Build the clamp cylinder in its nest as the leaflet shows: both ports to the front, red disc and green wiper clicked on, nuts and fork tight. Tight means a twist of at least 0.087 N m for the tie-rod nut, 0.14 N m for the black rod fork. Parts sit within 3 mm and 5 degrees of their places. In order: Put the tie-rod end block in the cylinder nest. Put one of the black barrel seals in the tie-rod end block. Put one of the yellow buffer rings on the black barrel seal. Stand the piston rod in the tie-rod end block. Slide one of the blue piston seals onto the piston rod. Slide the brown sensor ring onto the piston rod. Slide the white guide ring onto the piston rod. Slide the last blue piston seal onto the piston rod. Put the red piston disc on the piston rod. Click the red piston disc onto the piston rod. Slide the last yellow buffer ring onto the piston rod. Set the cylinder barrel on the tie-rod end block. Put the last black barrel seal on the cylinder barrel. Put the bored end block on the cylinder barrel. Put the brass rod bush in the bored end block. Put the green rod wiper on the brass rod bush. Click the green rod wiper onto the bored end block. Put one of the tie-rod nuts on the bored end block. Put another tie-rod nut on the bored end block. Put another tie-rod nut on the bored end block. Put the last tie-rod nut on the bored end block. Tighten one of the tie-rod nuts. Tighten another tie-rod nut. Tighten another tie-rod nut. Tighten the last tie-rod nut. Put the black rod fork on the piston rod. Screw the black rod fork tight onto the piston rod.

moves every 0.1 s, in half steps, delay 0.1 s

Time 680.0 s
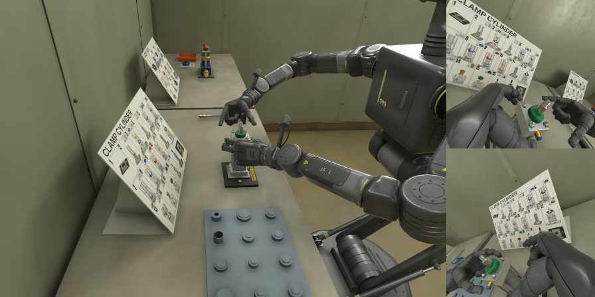C532 R510612475508535407400501492072t515488623i515605624m506544574r490540566l479539559e588585575 L513614447492534594600500509076t515498624i523407625m506408625r490460566l478461560e591587345

R508468506530504500500t500511501i500488501e482378506
R512470507533504499500t500512500i500488493e484378496
R511470505533504499500i500489491
R508472501535506500500i500489484
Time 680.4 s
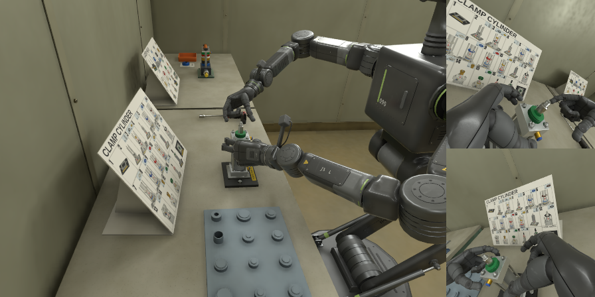C532 R512607476506553415400502494049t515502627i515587623m506544574r490540566l479539559e584565575 L513614447492534594600500509076t515498624i523407625m506408625r490460566l478461560e591587345

R508472497537506500500i501490487
R508474491538506499500t500504494i501490492
R509476484539506499500t501510486i502490497
R509478478539506499500t501511483i501495499
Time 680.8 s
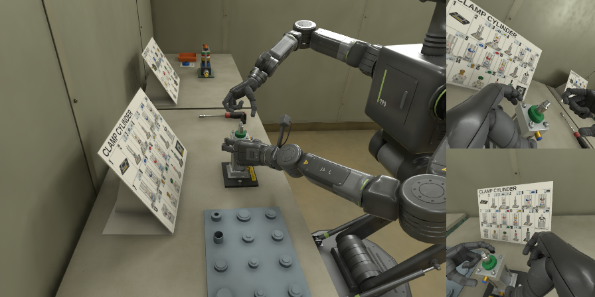C532 R513603477503572431400504499038t516506622i516574608m506544574r490540566l479539559e583554573 L513614447492534594600500509076t515498624i523407625m506408625r490460566l478461560e591587345

R510480476539504499500t500510487i500495500e469446454
R509484473539504499500t500509493i500495500
R508486471539506499500t501510498
R510490467539506499500t502511499i501495500
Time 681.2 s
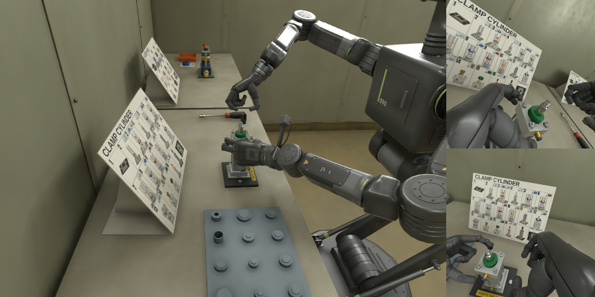C532 R515600473501588453400503503021t516520607i517568608m506543574r490540566l479539559e577544565 L513614447492534594600500509076t515498624i523407625m506408625r490460566l478461560e591587345

R509490465539504499500t501509500i501495500
R508492462539504499500t500508500
R507494459539506499500t499499499i500496498m500500499e470452402
R508494456539506499500t500496500i500499500m501500500
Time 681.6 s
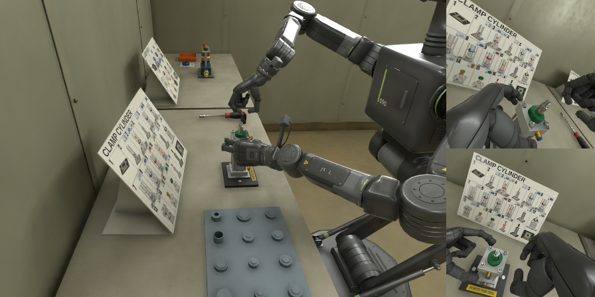C532 R516599466500598479400502508007t517531606i518562608m506543574r490540566l479539559e570535550 L513615447492534594600500509076t515498624i523407625m506408625r490460566l478461560e591587345

R509496458538504499500t501500500m500500501
R507498473524502499500t501502501i500500501m500500501
R505498489511502500500t500504500
Rt500503498i501496498m500500499
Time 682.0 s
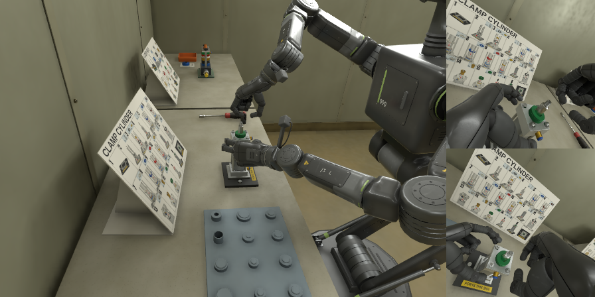C532 R517599460500600500401500511007t518530607i518562608m506543575r490540566l479539559e566528531 L513614447492534594600500509076t515498624i523407625m506408625r490460566l478461560e591587345

Rt501509495i502490495m500500497r500500497l500501498
Rt500501500i500499500m500501500r500501500l500501500
Ri499503502m500500501l500500501
Rr500500502
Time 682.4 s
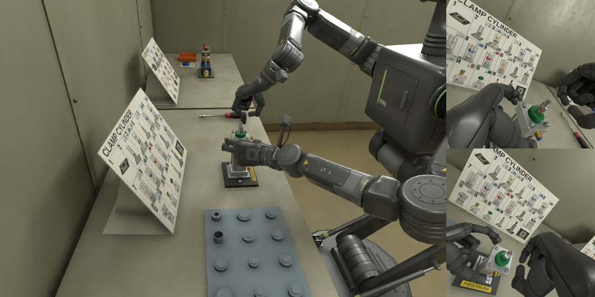C532 R517599460500600500401500511000t518535604i519557606m506544573r490540565l479540558e566528530 L513614447492534594600500509076t515498624i523407625m506408625r490460566l478461560e591587345

R501500503i499503501
R500500504
hold
hold
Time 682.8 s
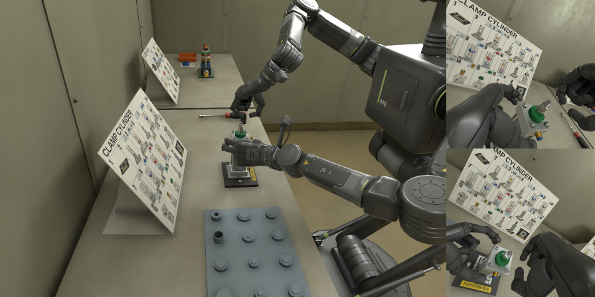C532 R517599460500600500401500511005t518532606i518561608m506543574r490540566l479539560e566528530 L513614447492534594600500509076t515498624i523407625m506408625r490460566l478461560e591587345

hold
R502506501 L501498507
R502514501 L500498511t500497500i500504500m500503500
R502520501 L501498509498500499500t500495500i500506500m500505500
R502520501 Lt500495500i500506500
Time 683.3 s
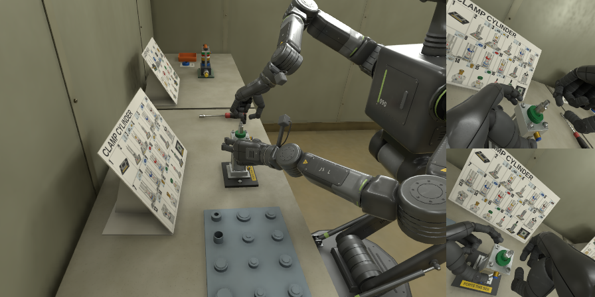C532 R517601460500600500401500511005t518532606i518561608m506543574r490540566l479539560e565529530 L513615448492534594600500509073t515497624i523409625m506409625r490460566l478461560e591587346

R502518501 Lt500495500i500506500m500505500
R504518502 Lt500495500i500506500m500505500
R504520502 Li500506500m500505500
R501520503 Lt500496500i500505500m500505500
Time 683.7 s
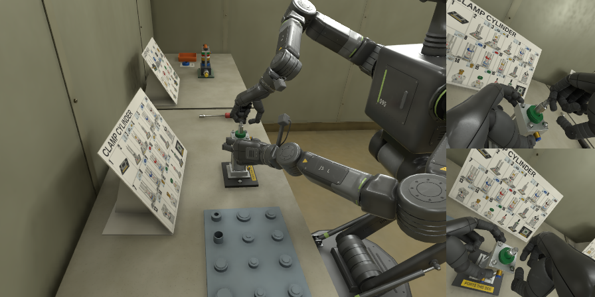C532 R517606460500600500401500511005t518532606i518561608m506543574r490540566l479539560e564531530 L513615448492534594600499509060t515491624i523417625m506415625r490460566l478461560e590587346

R501520503e495508496 L501498503t500496500i501500500m500505500
R503518503e497504497 Lt500496500m500505500
R504510502 Lt500494500i500503500m500503500
Lt501480497i499511499m500509498r500500497l501499498
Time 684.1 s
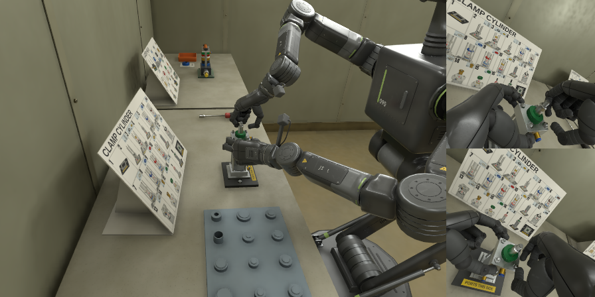C532 R517610461500600500401500511005t518532606i518561608m506543574r490540566l479539560e563533529 L513615448492534594600499509056t515489624i524418625m506419626r490460566l478461560e590587346

Lt502467493i498517498m500515496
Lt503464491i498518497m500517495r500500497l501500497
Lt503464491i498520497m500519495r500500497l501500497
Lr500500497
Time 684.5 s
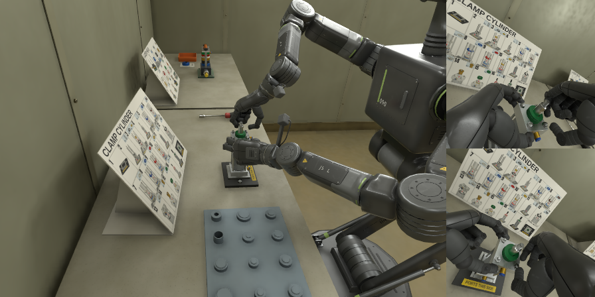C532 R517610461500600500401500511005t518532606i518561608m506543574r490540566l479539560e563533529 L513615448492534594600499509052t515486624i524419625m506419625r490460563l479461557e590587346

L502498501r500500497l500500498
Lt503464490r500500497l500500498
hold
L503498503r500499497l500499498
R502498501
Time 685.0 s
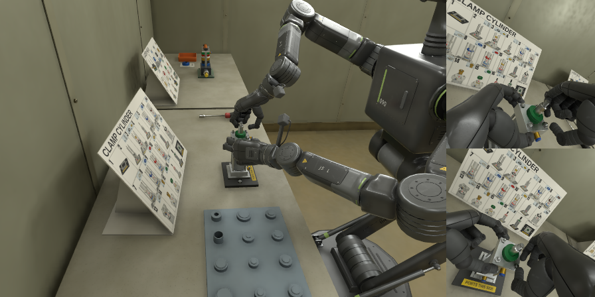C532 R517610461500600500401500511005t518532606i518561608m506543574r490540566l479539560e563533529 L513615448492534594600499509052t515486624i524420625m506420625r491460559l479461554e590587346

hold
Lr499499499l500499498
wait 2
R503506503 Lm499519495r500499499l500499499
R503514503497502501500
R503518503
